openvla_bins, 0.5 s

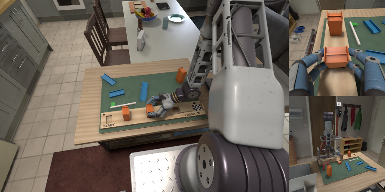R 38 80 745, -77 44 46, -13 -82 56, 46, tips 19 -32 146, 18 30 146, -18 31 146, -18 -31 147. Base. Head -8 55. Camera 736, 0 -57 -82

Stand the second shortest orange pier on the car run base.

128 133 135 128 128 128 63 128 128 128 128 128 128 128 128 128 128 128 128 128 128 128 128 128
